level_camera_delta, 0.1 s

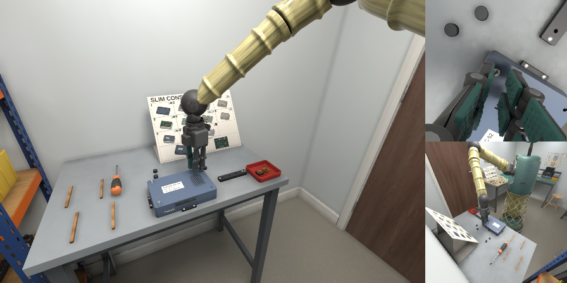R -56 397 613, 0 100 0, 65 0 -76, 17. Base. Camera 472, 0 44 90, 100 -1 0

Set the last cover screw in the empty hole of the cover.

R535490508500508500500 B500500500
